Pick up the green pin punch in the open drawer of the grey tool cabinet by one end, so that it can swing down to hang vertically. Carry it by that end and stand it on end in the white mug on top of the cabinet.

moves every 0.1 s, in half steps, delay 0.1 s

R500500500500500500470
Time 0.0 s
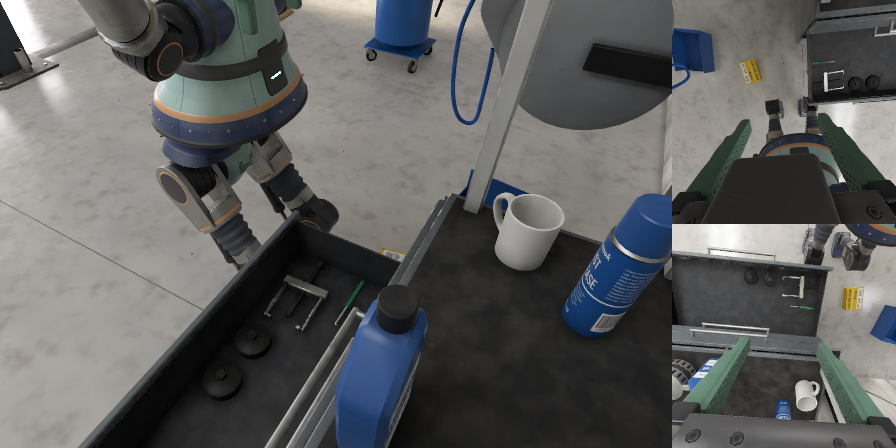C545 R482549386499600500549501587080e420522397 L529545455500600499450499413080e508521514

R483524503500496500500
R458562508502490499500
R442588508502486499500
R439596510502486499500
R444598512500484500500
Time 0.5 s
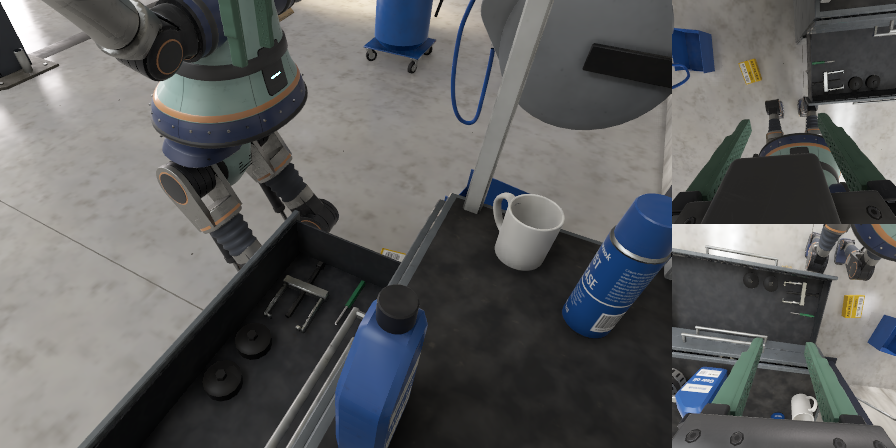C545 R473563387500600500543500590050e408527392 L529545455500600499450499413080e509521514

R449600511500482500500
R454600508500480500500
R457602509501480502500
R461604509501478502500
R465608507500476500500
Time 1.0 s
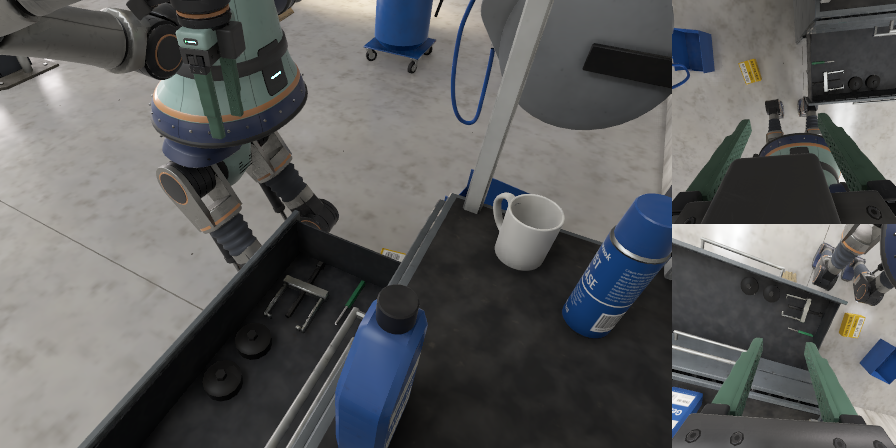C545 R459593390500600500524500597050e390551380 L529545455500600499450499413080e509521514

R471606505500474500500
R475608505498472501500
R480608505498470501500
R484608505500468500500e497638499
R490610503500466500500e492614514
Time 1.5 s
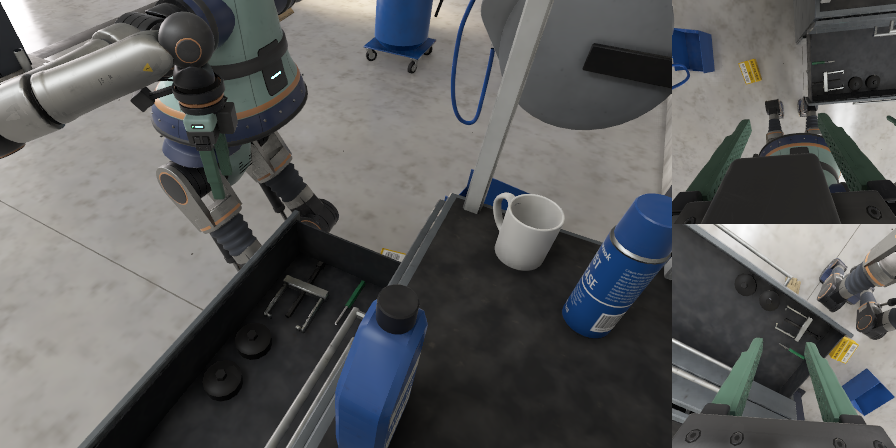C545 R452623391500600500496500600050e386586376 L529545455500600499450499413080e508521514

R492610502500466500500e479572524
R494606501498464501500e476544523
R496602498498462501500e482536520
R509588499499464498500e493516508
R522572501499470498500e515488489
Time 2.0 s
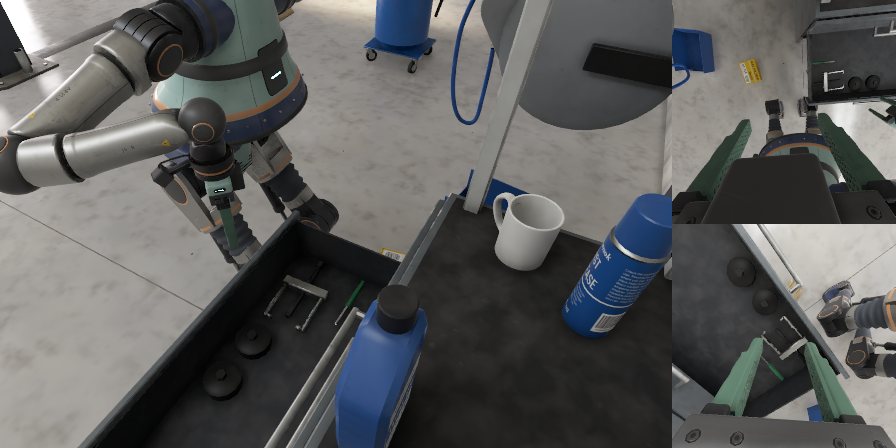C545 R452651391499600500463500593050e382599380 L529545455500600499450499413080e508521514

R529558502499472498500e525506488
R539552500499474498500e536546495
R548548502500474500500
R555544503500474500500
R568548505500472500500
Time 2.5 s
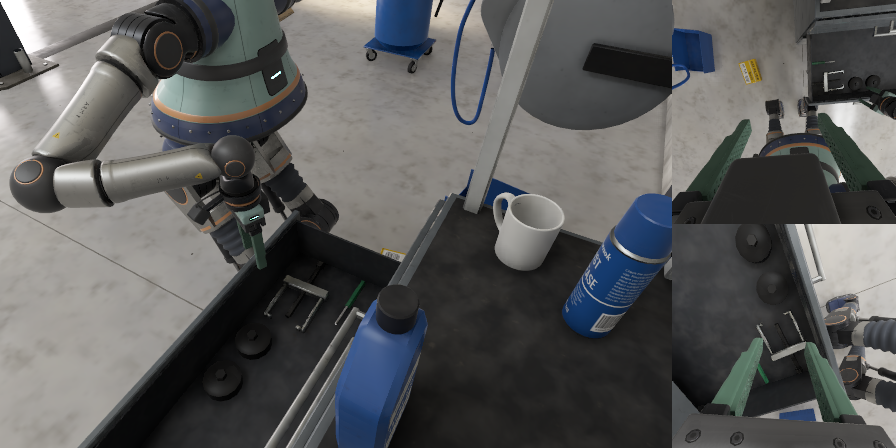C545 R461664391500600500443500582050e390607379 L529545455501600499450499413080e508521514

R584552504500468500500
R597550504499466498500
R603548502499464498500
R603544502499466498500
R603540502499466498500
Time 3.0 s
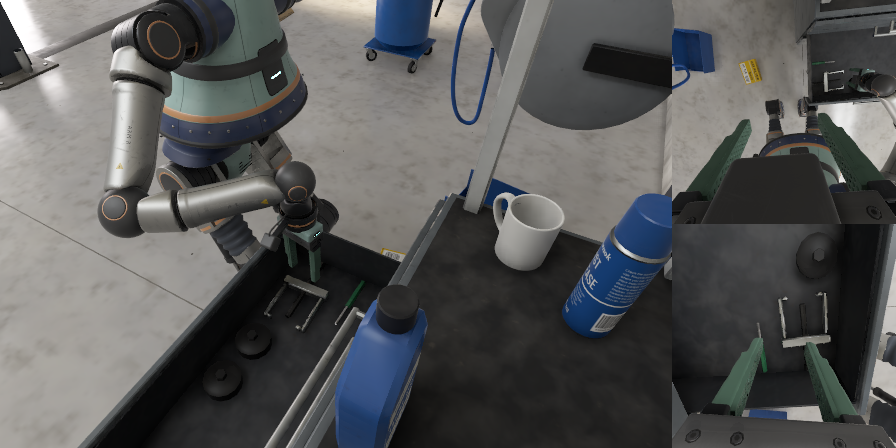C545 R488679391499600500419499559050e418627384 L529545455501600499450499413080e508521514

R577528501499476498500
R532512500499490498500
R506504499
hold
R499500498500502500476
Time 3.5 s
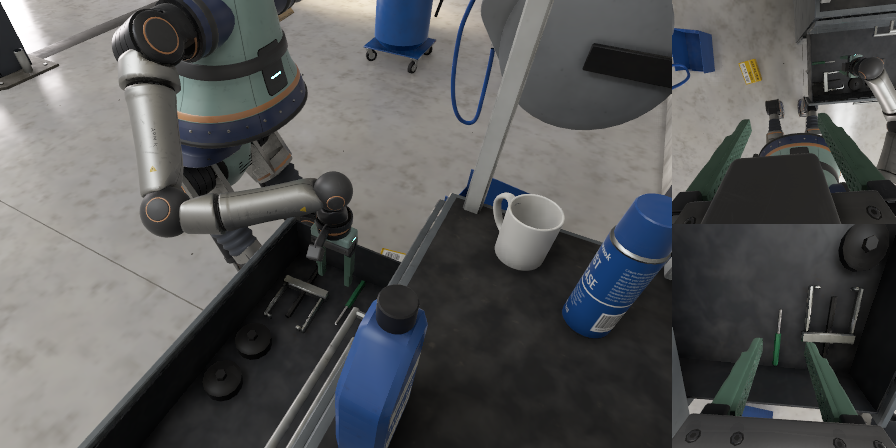C545 R498683391500600500413500549050e428629387 L529545455500600499450499413080e508521514

R500524496
R501562490
R503588489
R504594491
R502592492
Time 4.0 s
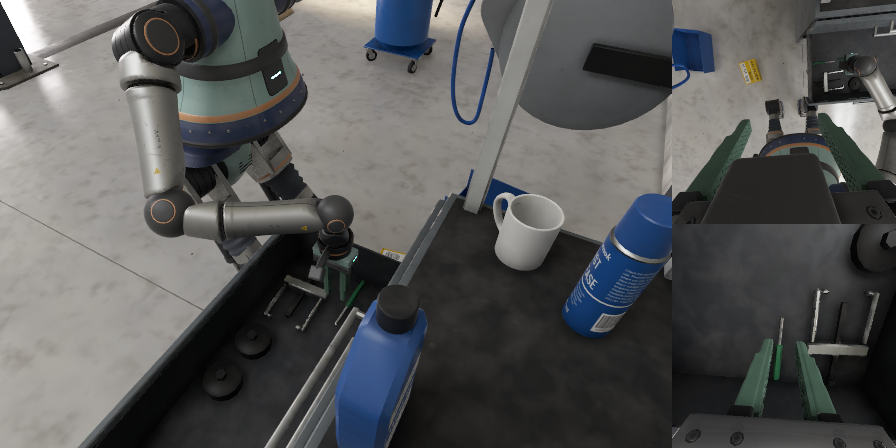C545 R499700389499600500413500550026e429633390 L529545455500600499450499413080e508521514

R502590492
R501578495
R501562497499502498500
R500548500
R500536500
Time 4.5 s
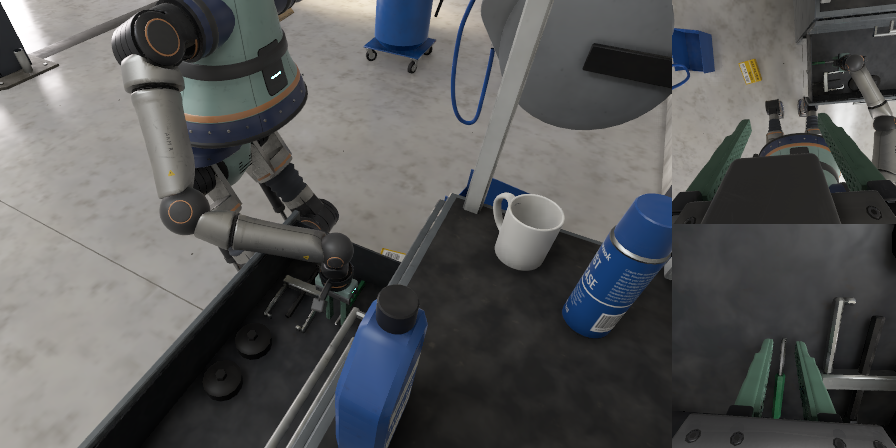C545 R499719388500600500414500551026e432637396 L529545455500600499450499413080e508521514

R500522500
hold
hold
R500508500500500500474
R500504500
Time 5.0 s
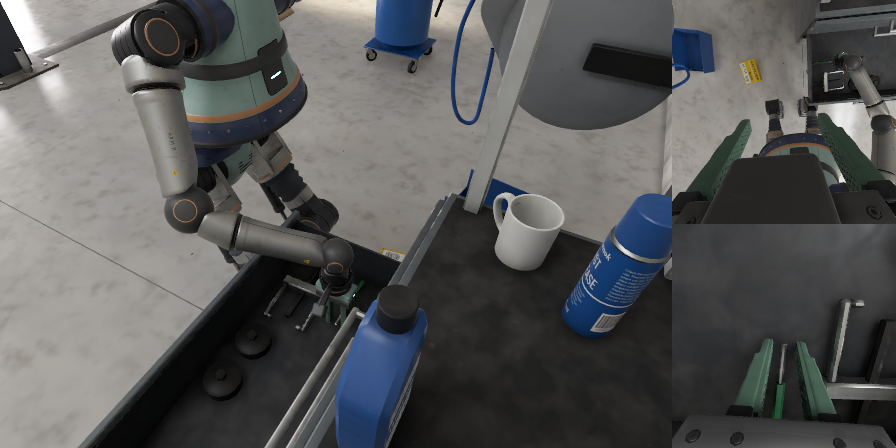C545 R499721388499600500414499551020e433637397 L529545456501600499450499413080e508521514

R502500499
hold
R500498500
hold
hold
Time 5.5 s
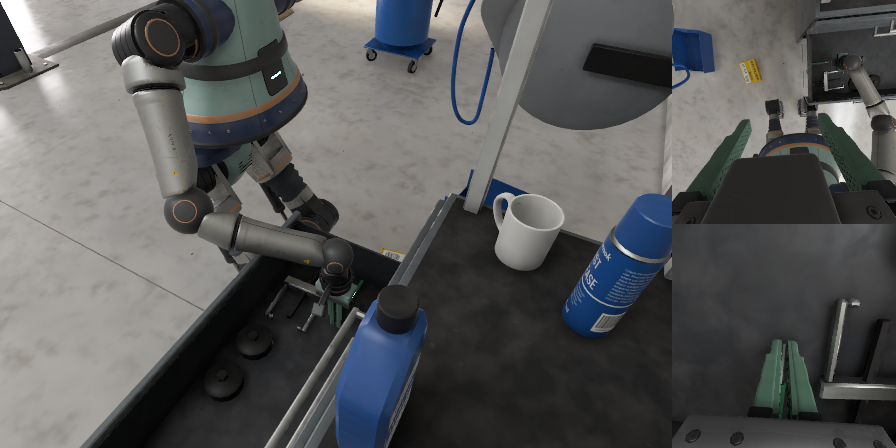C545 R499721388500600499414500551006e433637397 L529545455500600499450499413080e508521514

hold
hold
hold
R503498501
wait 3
R501478502502500499509
R502456503
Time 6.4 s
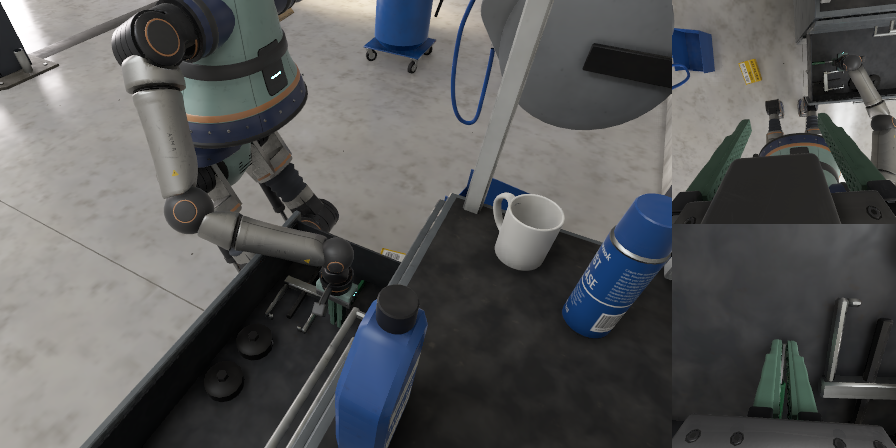C545 R499720388500600500414500551006e433637396 L529545455500600499450499413080e508521514

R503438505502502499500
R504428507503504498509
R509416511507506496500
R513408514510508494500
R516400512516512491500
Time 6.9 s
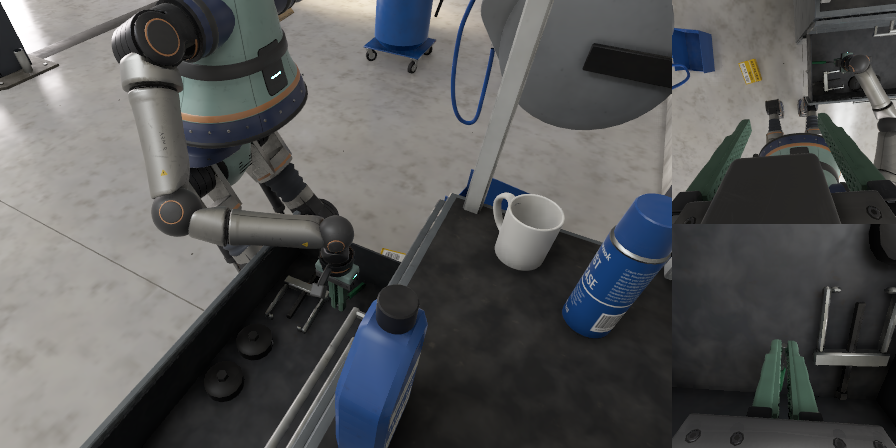C545 R501701390503600503416501554006e429633391 L529545455500600499450499413080e508521514

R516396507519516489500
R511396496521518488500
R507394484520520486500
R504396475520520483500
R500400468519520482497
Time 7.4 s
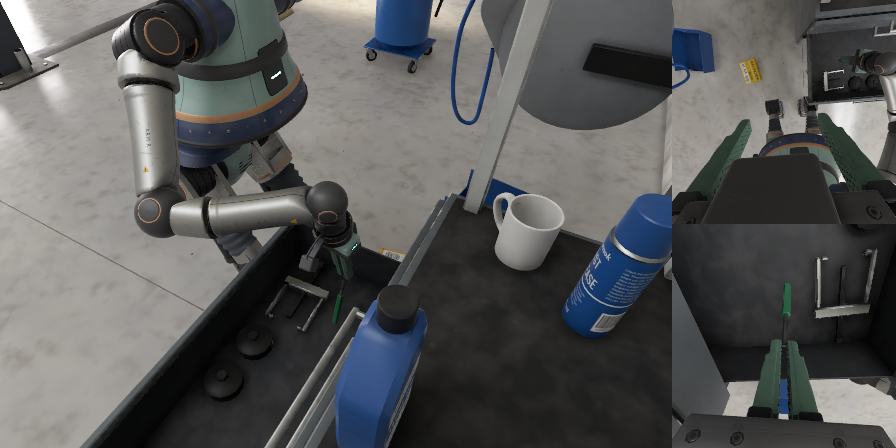C545 R504672389517597518425500567005e424627384 L529545455500600499450499413080e508521514

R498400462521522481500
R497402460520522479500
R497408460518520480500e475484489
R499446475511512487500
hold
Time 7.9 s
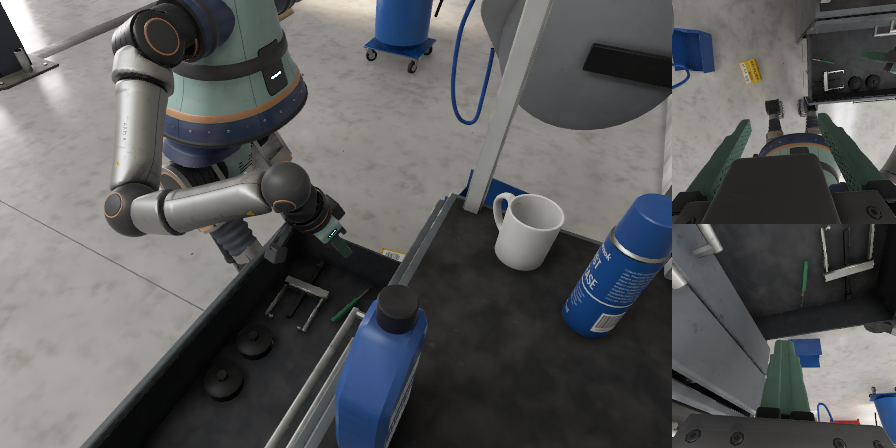C545 R504646379539587529439500580000e417622380 L529545455500600499450499413080e508521514

hold
R504538527496496505540
R510574557493490511500
R513588569489488513500
R512588567489488513500
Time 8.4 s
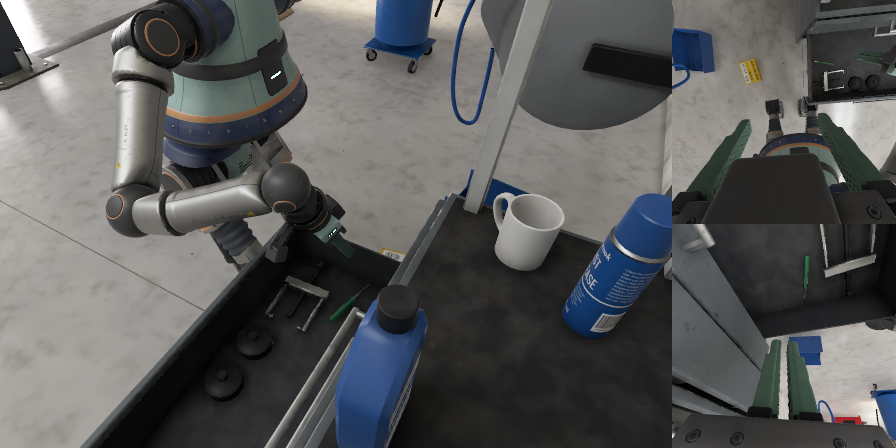C545 R505656387533590528436500577016e420626384 L529545455500600499450499413080e508521514

R511586566488488512500
R511588566488488512500
R512588567488488512500
R510580561488490512500
R507550540492494507500
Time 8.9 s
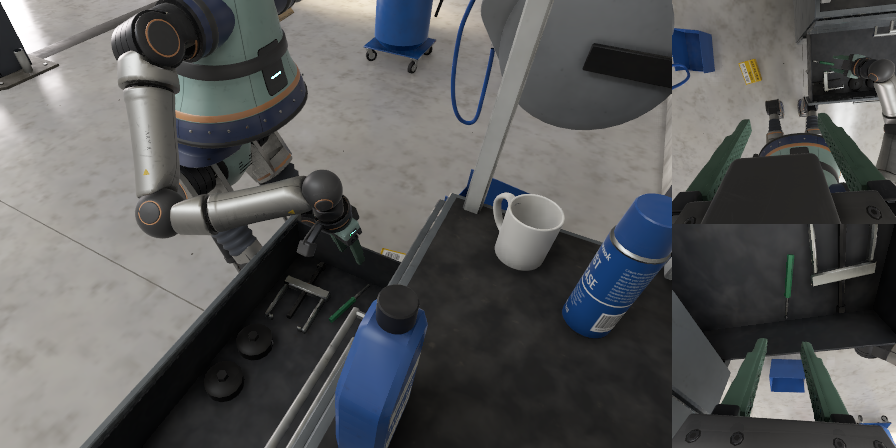C545 R508680405520596521428500569040e427634392 L529545455500600499450499413080e508521514

hold
hold
hold
hold
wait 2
R499502498
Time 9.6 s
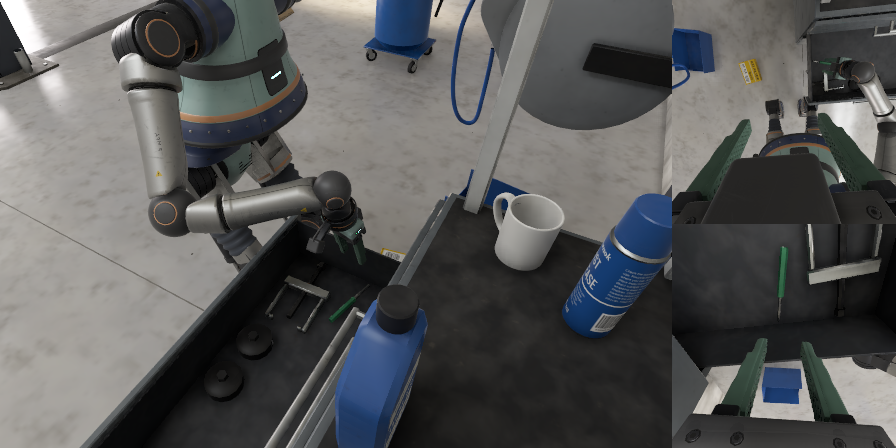C545 R509684408518597519427500568040e428635393 L529545455500600499450499413080e508521514

hold
hold
hold
R512536505500500500486
R525572511500502500500
R526590513
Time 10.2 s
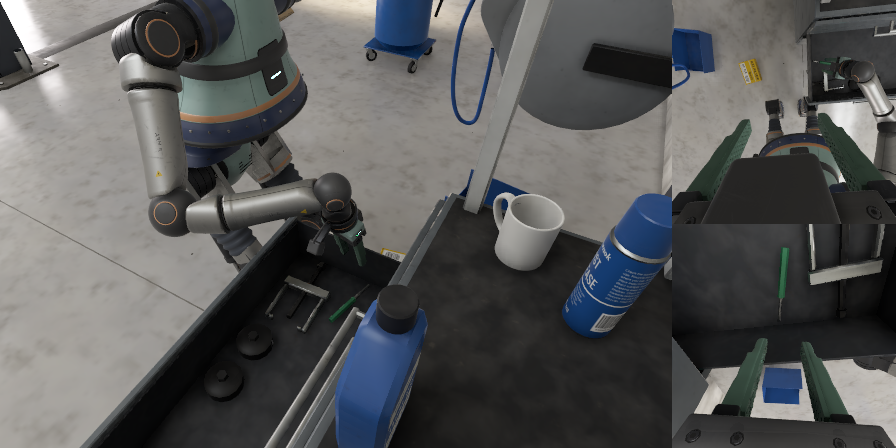C545 R510690408518597519427500568031e430637395 L529545455500600499450499413080e508521514

R522588510
R517586509
R513580506
R506568503
R503554501
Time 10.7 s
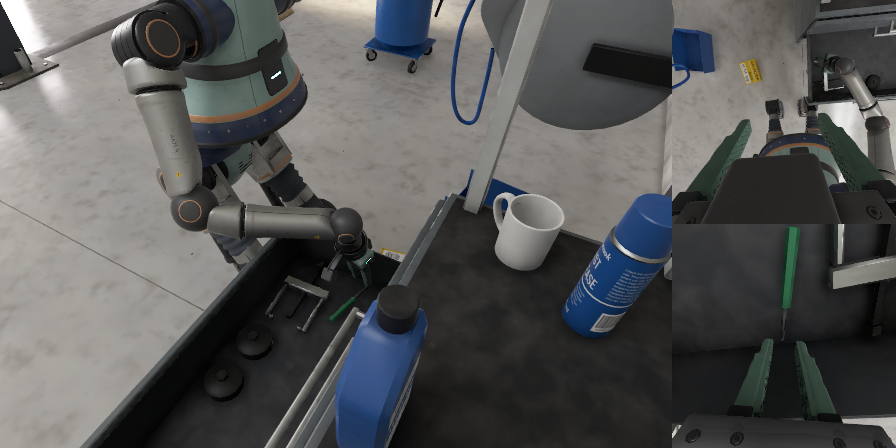C545 R515713411517597519428500569026e436641403 L529545455500600499450499413080e508521514

R503542501
R500532500
R500516500
hold
hold
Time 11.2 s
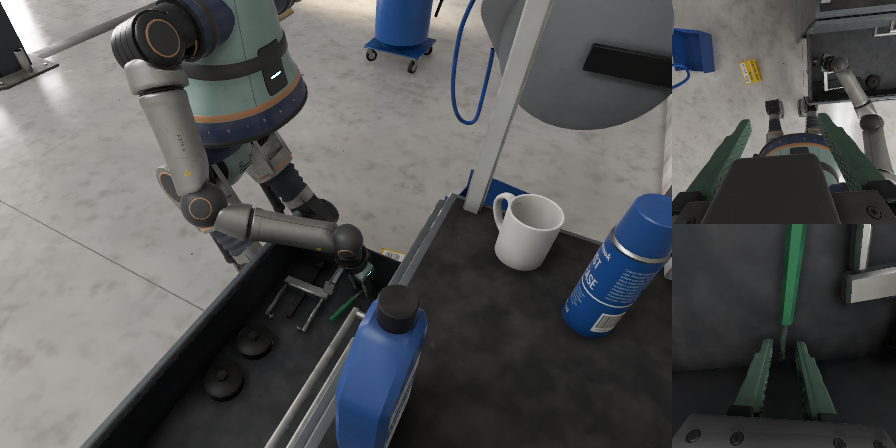C545 R516721411518597519428500569026e437642405 L529545456501600499450499413080e508521514

hold
R499504498500500500474
R499500498
hold
hold
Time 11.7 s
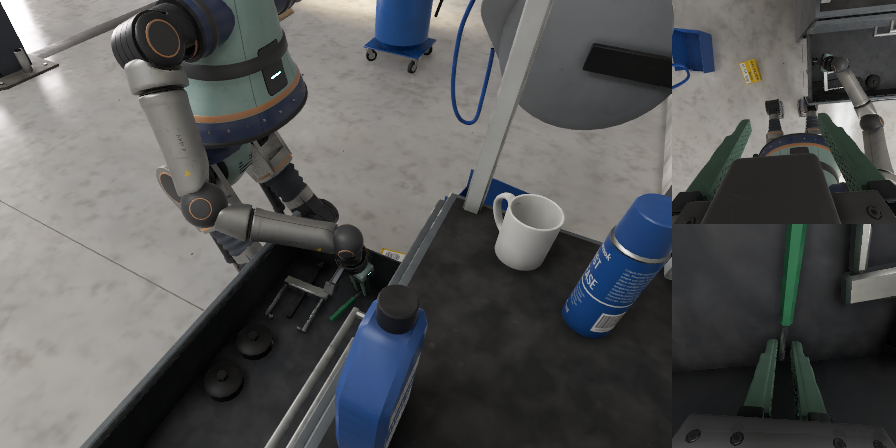C545 R515721410518597519428499569007e437642405 L529545455500600499450499413080e508521514

hold
R500500500
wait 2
R499478498498500501509
R496454498
R495434496497496502500
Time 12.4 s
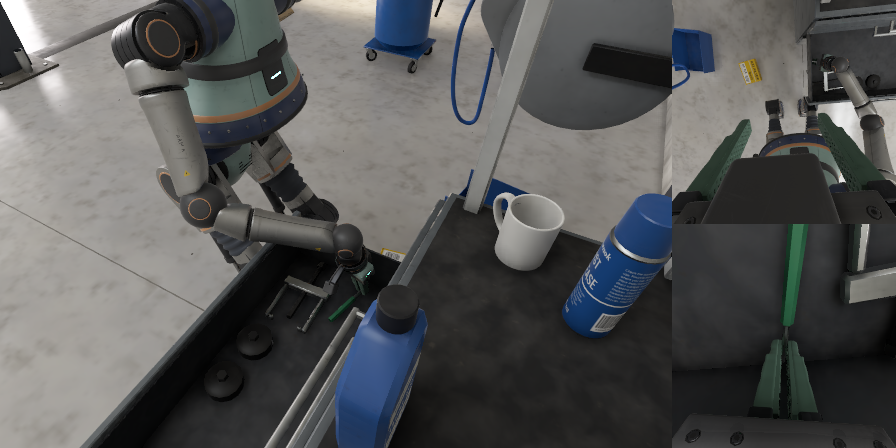C545 R515718410518597518428500569006e436641403 L530545455500600499450499413080e508521514

R492424491496490505509
R489414481492484507500
R484410472487478510500
R482414469484474512500
R483418471482470513500
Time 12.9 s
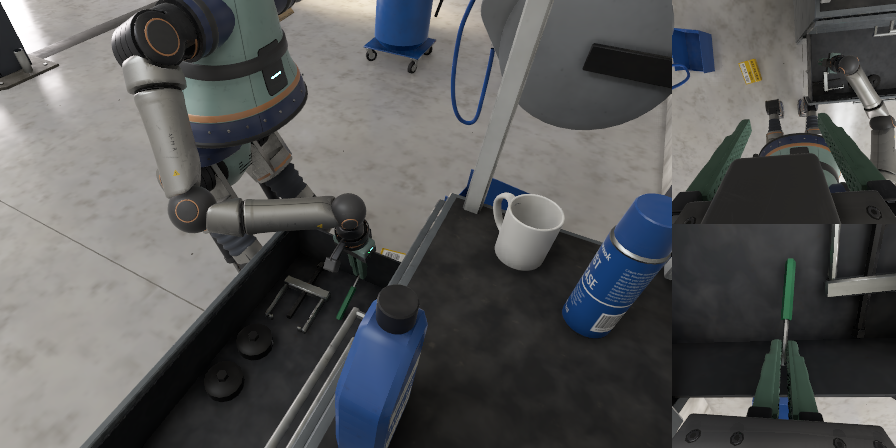C545 R512695406510599512419501558006e436635394 L529545455500600499450499413080e508521514

R486424476480468514500
R491426480479468512500
R494428482480468509500
R497432483479468508500
R500434484478468506500e527460479
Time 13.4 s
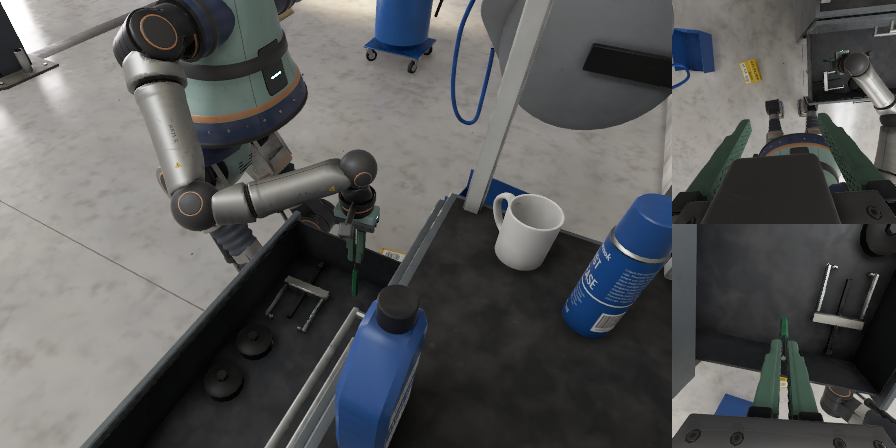C545 R509675400498600495405500532006e442626388 L529545455500600499450499413080e508521514

R504436486477470504500e525446471
R505438485477470504500e525436467
R505442485479470503500e520436470
R505442485478468501500e516436472
R506444487477468500500e515436478
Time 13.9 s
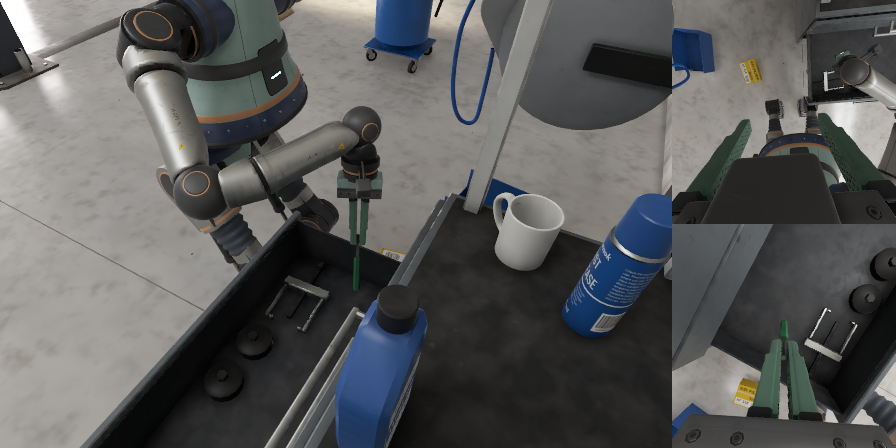C545 R510658396499596473400500503006e448610380 L529545455500600499450499413080e508521514

R508444486476468498500e510432478
R508444486477470497500e505434481
R506444487479470496500e500442484
R506444487478470494500e494446485
R505446485478470494500e486452485
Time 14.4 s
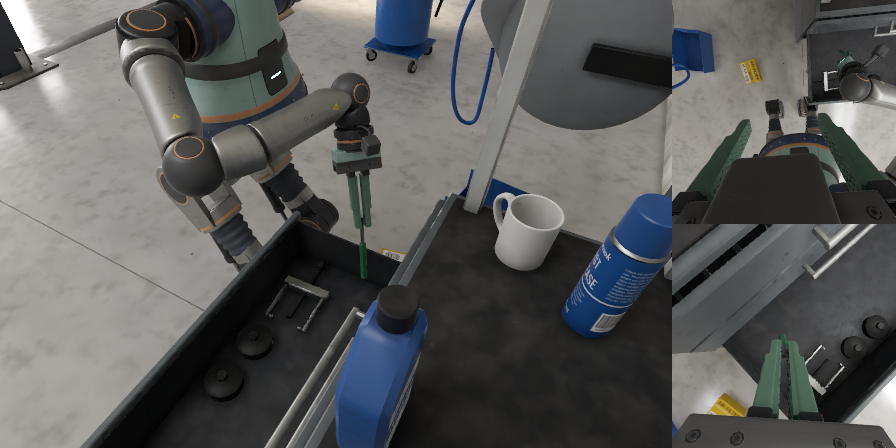C545 R512643392513588455404500474006e449593375 L529545455500600499450499413080e508521514

R507444484479468492500e481464488
R506442487479468492500
R504442486480468489500
R504442486480470489500
R504442486481470488500
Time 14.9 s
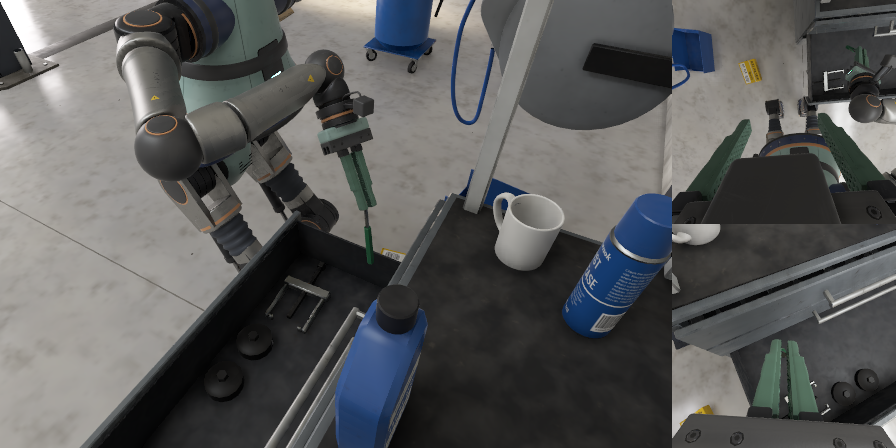C545 R513629388533577446414500449006e443586372 L530545455500600499450499413080e508521514

R506444487482470485500
R505444485484468484500
R504442486484468484500
R504442486484468481500
R504444486484468481500
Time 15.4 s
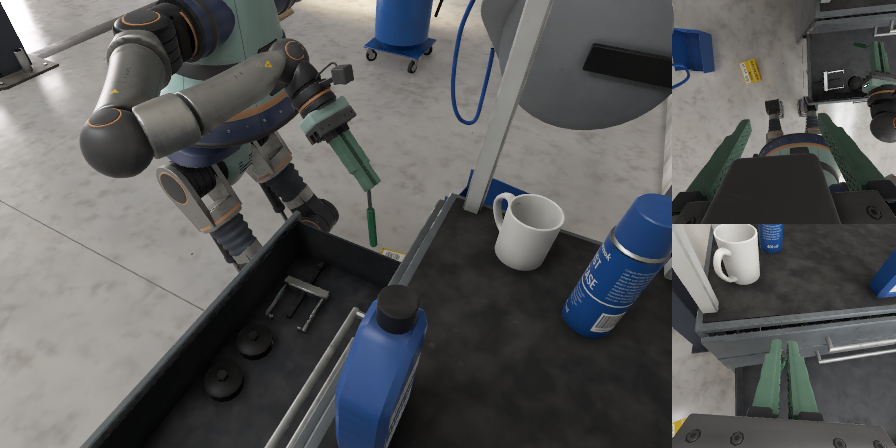C545 R515612384560561448435500424006e424581368 L529545455500600499450499413080e509521514

R504444486486470480500
R505444488489470481500
R505446488491468480500
R504446486490468478500
R504448486491468477500
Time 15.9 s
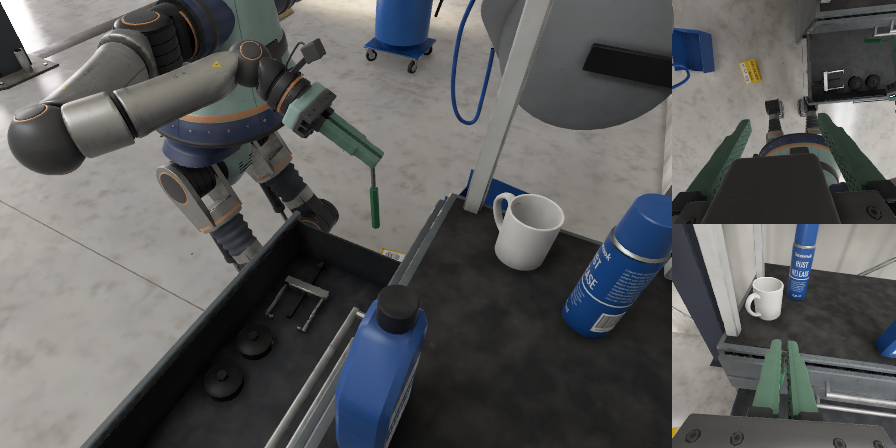C545 R516598381583542463460500409006e402580370 L529545455500600499450499413080e509521514

R505446488494468478500
R504450491495470480500
R501468495496482486500
hold
hold
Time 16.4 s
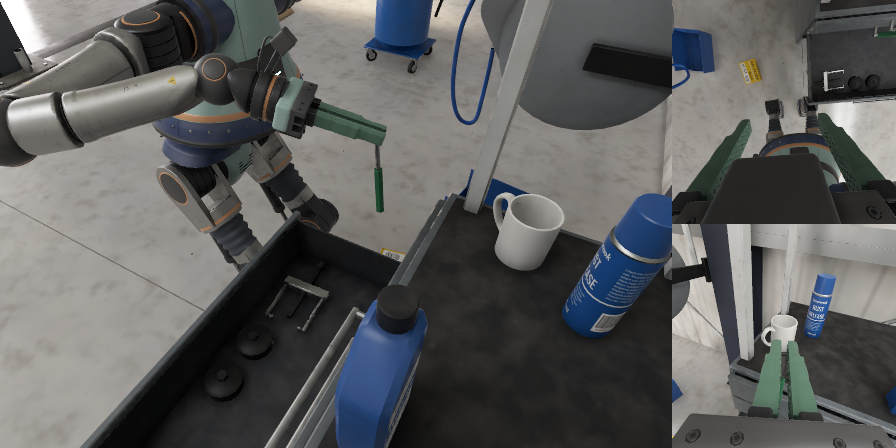C545 R516586378595526482481500402006e391580373 L529545455500600499450499413080e508521514

R501500502
R501500502500498500500
hold
R520486495
R555462487501502502500
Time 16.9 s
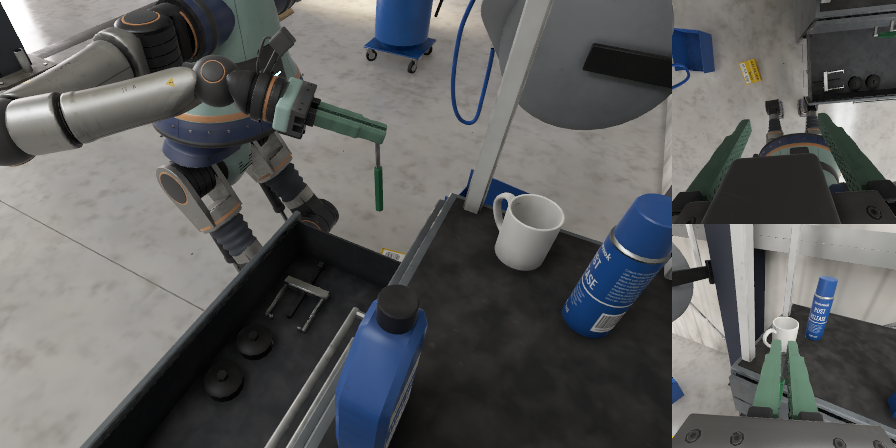C545 R517586378595526483482500402006e393580372 L529545455500600499450499413080e508521514

R582446482500502504500
R594446482500500504500
R596456481500500504500
R598466478
R601474478499502503500
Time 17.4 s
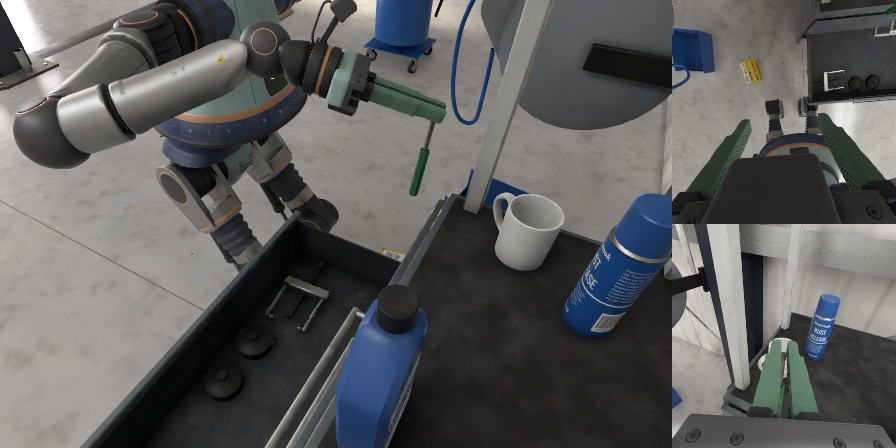C545 R540574373594530483482500402006e421576368 L529545455501600499450499413080e508521514

R601480478499502503500
R598486478499500503500
R592494479501500502500
R581502480
R567510484498502501500
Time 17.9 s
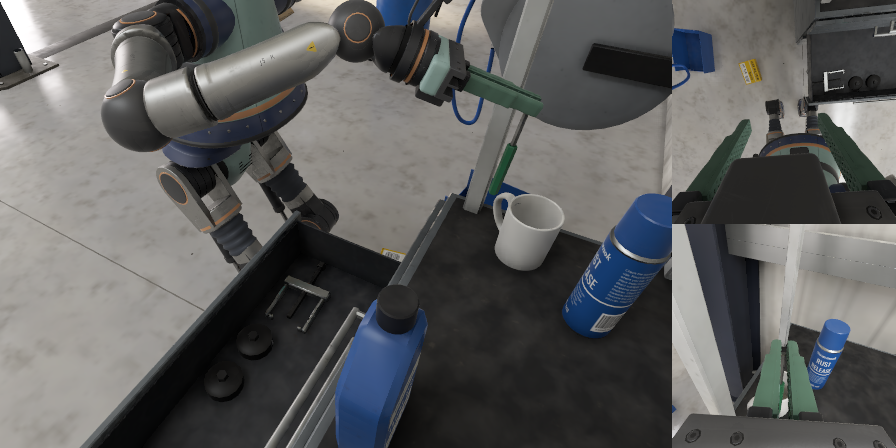C545 R564570368593533484482500402006e441573372 L530545455501600499450499413080e508521514

R550518487
R532526491500500500500e528502512
R518538494
R508546498
R502556499
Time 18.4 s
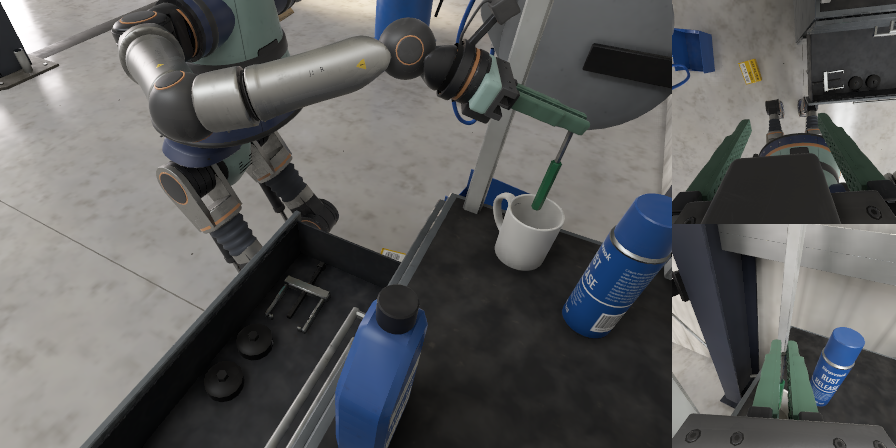C545 R576577365593534483482500402006e452575376 L529545455500600499450499413080e508521514

R499564498
R498568501
R499570503
R500562500
R500552500
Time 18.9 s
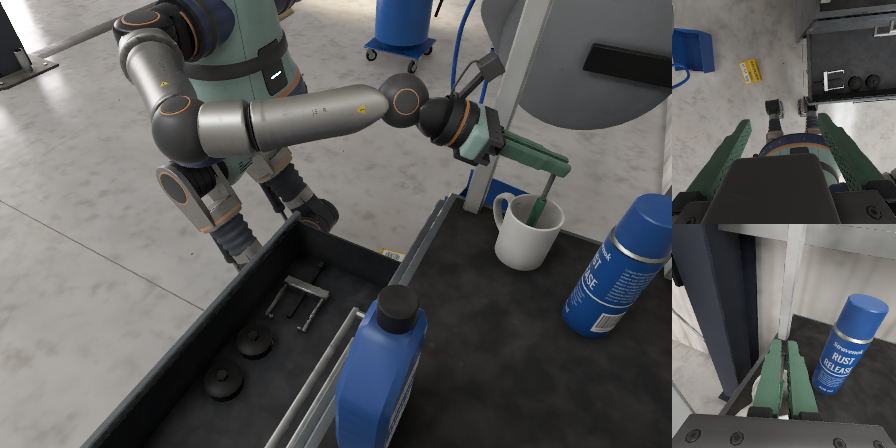C545 R576595365593534483482500402006e451584375 L529545455500600499450499413080e508521514

R498536501
hold
hold
hold
hold
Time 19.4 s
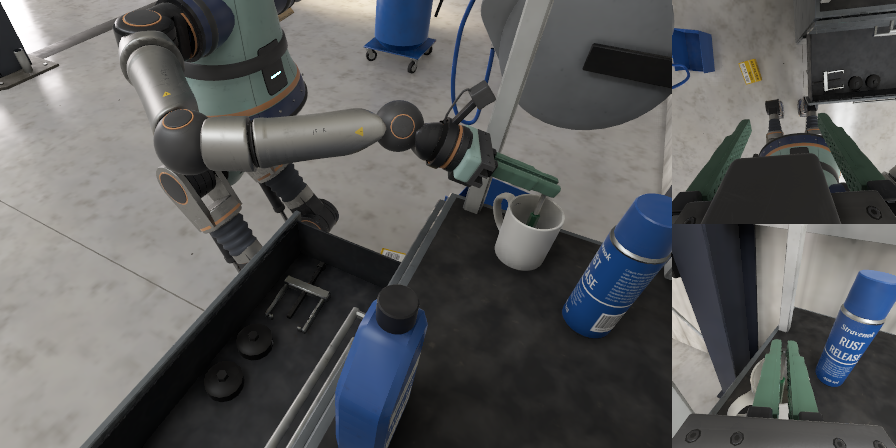C545 R576601365593533483482500402006e450586375 L529545455500600499450499413080e509521514

R500504500501500502539
hold
hold
hold
hold
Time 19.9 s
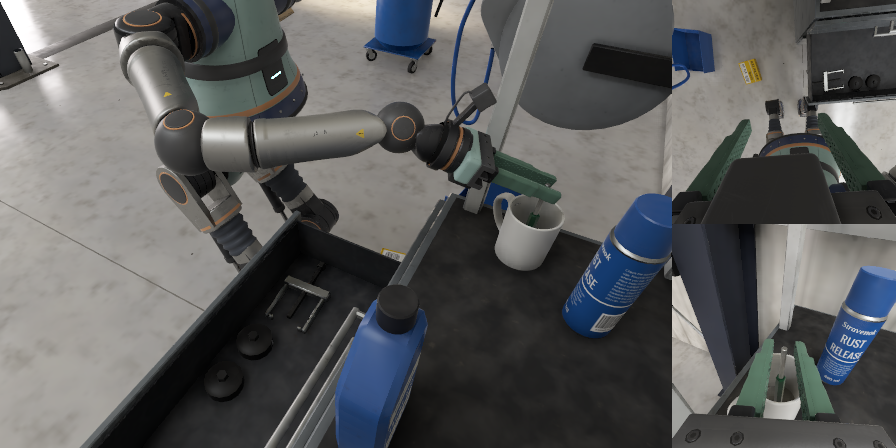C545 R576601365593534483482500402033e450586375 L529545455500600499450499413080e508521514

hold
hold
R500500500
hold
hold
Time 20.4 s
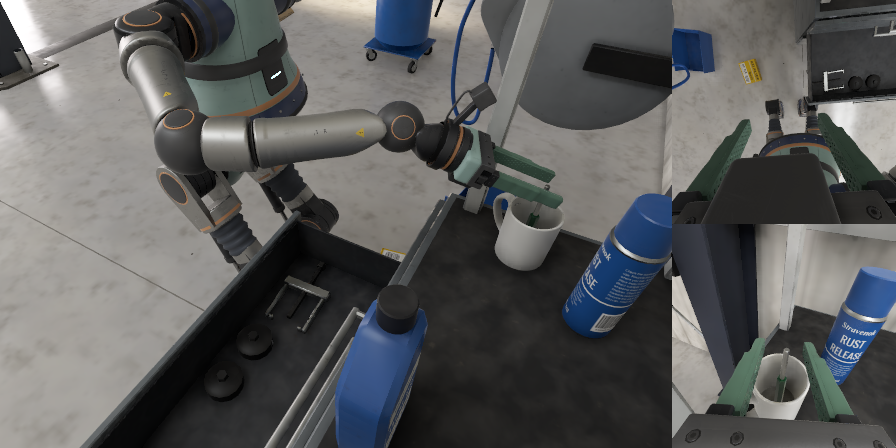C545 R576601365593534483482500402045e450586375 L529545455500600499450499413080e508521514

R485496502
R457486506
R430474511
R412468516
R403466517
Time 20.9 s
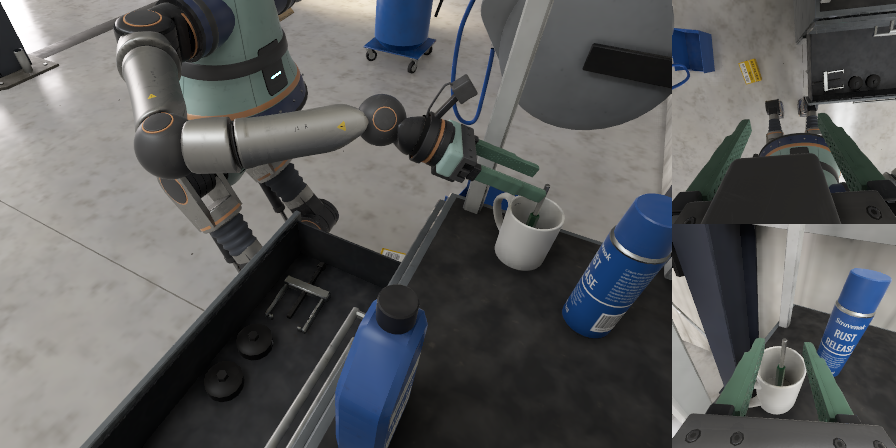C545 R565597367593534483482500402045e438585370 L529545455500600499450499413080e509521514

R401464516
R423472515
R466486508
R494498501
hold
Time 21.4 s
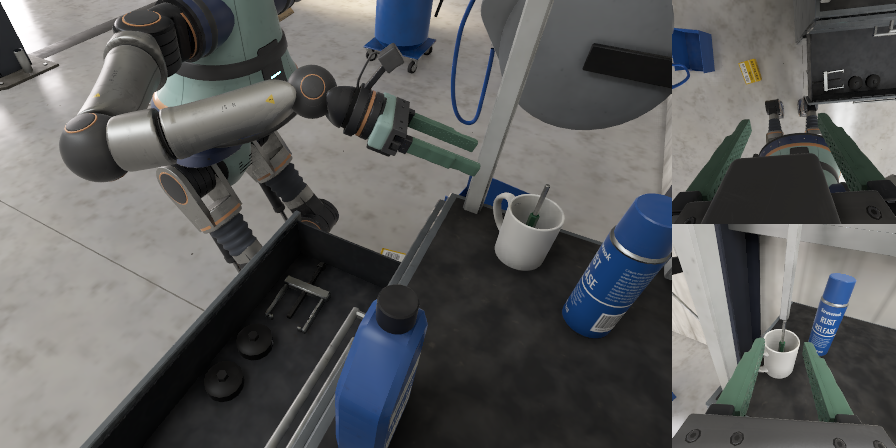C545 R547591371593534483482500402045e423583368 L529545455500600499450499413080e509521514

hold
hold
hold
hold
hold
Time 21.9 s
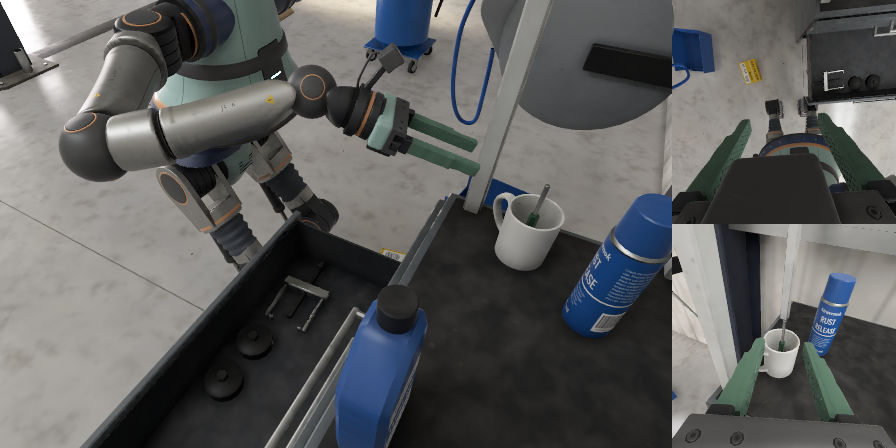C545 R547591370593534483482500402045e423583368 L529545455500600499450499413080e508521514

hold
hold
hold
hold
hold
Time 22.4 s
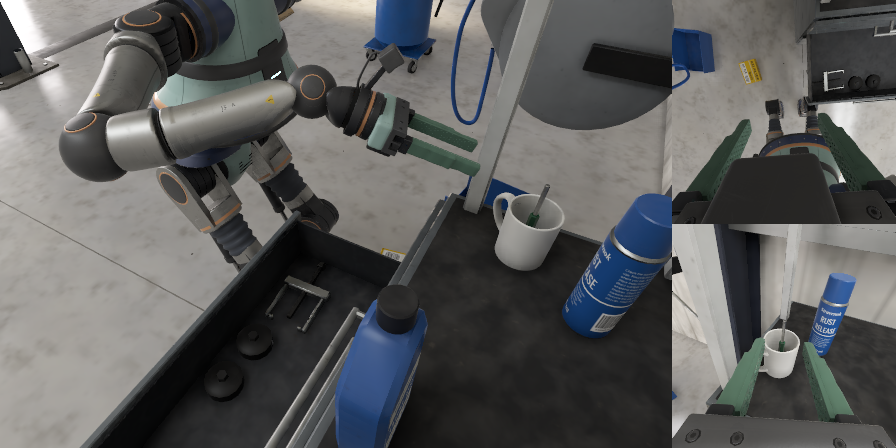C545 R547591370593534483482500402045e423583368 L529545455500600499450499413080e508521514

done
